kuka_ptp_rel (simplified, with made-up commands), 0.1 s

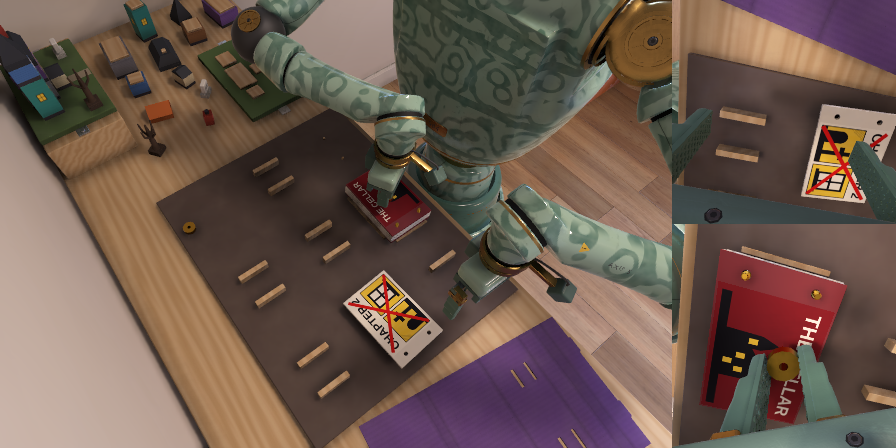R joints 77 7 -97 112 102 -109 -152, 309 29 74, 0 -1 -100, 92 39 0, 24. L joints 46 62 -45 131 116 -127 7, 363 280 136, 0 -1 -100, 99 -11 0, 110. Torso joints 314. Base. Camera 717 342 823, -34 -38 -86, -74 67 0

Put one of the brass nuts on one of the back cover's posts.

R: PTP_REL {A1 -0.23, A2 -2.24, A3 -0.26, A4 -1.00, A5 0.33, A6 -0.30, A7 -1.29}
R: GRIP(14.8)
